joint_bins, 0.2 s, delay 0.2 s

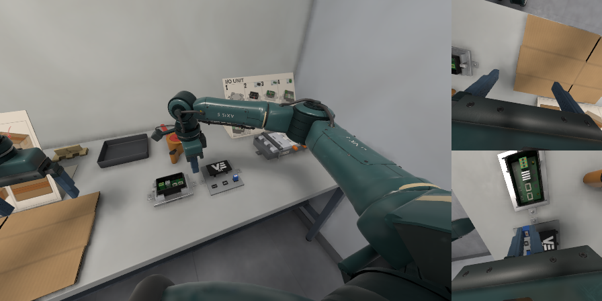R joints 88 23 -85 84 -92 95 -28, 502 -79 102, -1 -1 -100, 100 0 -1, 13. L joints 111 54 -106 100 -78 89 -136, 464 274 158, 0 0 -100, 0 100 0, 110. Torso joints 365. Base. Camera 110 -32 466, 73 -29 -61, -37 -93 0

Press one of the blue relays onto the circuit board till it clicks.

126 112 126 111 125 124 126 16 128 128 128 128 128 128 128 255 128 128 128 128
